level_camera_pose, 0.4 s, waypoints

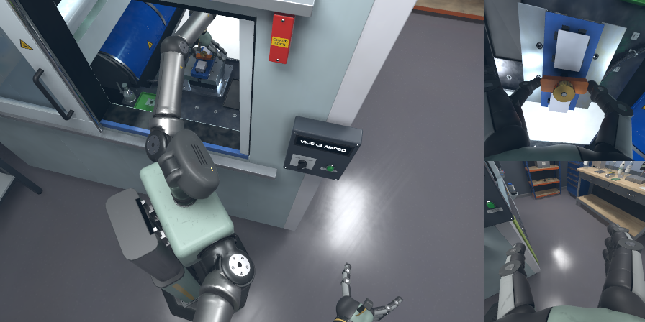R 365 984 120, 65 35 67, 74 -9 -67, 126, tips 0 -75 145, 23 74 147, 0 74 147, -23 74 147. L -181 1171 1197, 0 100 -1, -99 0 15, 71, tips 0 45 145, 23 -103 129, 0 -43 147, -23 -103 129. Base. Camera 1349, 0 88 47, 100 0 0
R591746280565535567574491433126t500500500i500500500m500500500r500500500 L455793549500600499401500515071t500500500i500500500m500500500r500500500 B500500500

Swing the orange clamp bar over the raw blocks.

L455792549500600499401500515052t500461489i500507506m500561472r500506505
